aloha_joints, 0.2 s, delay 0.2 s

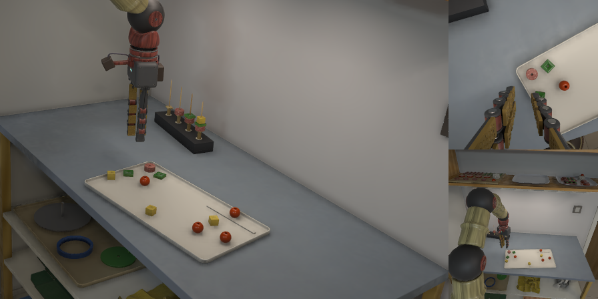R joints -14 17 29 85 0 48 19, 614 146 101, 1 1 -100, -10 -100 -1, 26. Torso joints 29. Base. Camera 134 -1196 691, 43 81 -40, 90 -42 12
[-0.241, 0.299, 0.497, 1.490, 0.008, 0.839, 0.331, 0.20, 0.029, 0.000, 0.000, 0.000]

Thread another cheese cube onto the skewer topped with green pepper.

[-0.200, 0.157, 0.577, 1.680, 0.005, 0.716, 0.405, 0.20, 0.029, 0.000, 0.000, 0.000]
